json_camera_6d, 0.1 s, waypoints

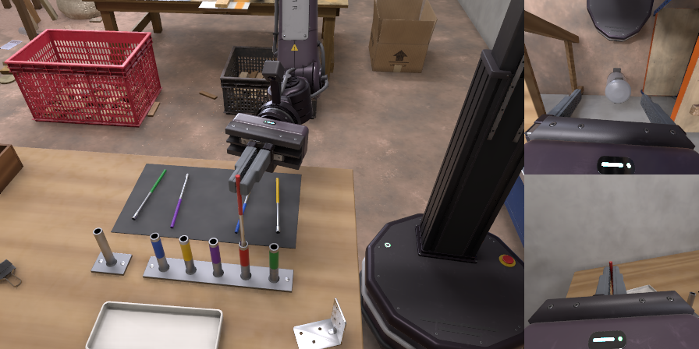R -27 11 524, -35 63 -70, -93 -23 27, 5. L 466 66 484, 2 74 67, 98 11 -15, 110. Camera 558, -2 -74 -67
{"right": {"position": [-0.027, 0.011, 0.524], "rotation": [-0.014, -0.747, -0.665, -0.935, -0.226, 0.274], "gripper": 0.005}, "left": {"position": [0.466, 0.066, 0.484], "rotation": [0.186, -0.661, 0.727, 0.982, 0.109, -0.153], "gripper": 0.110}}

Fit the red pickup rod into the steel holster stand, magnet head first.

{"right": {"position": [-0.026, 0.027, 0.539], "rotation": [-0.027, -0.747, -0.664, -0.935, -0.215, 0.281], "gripper": 0.000}, "left": {"position": [0.466, 0.066, 0.484], "rotation": [0.186, -0.661, 0.727, 0.982, 0.109, -0.152], "gripper": 0.110}}
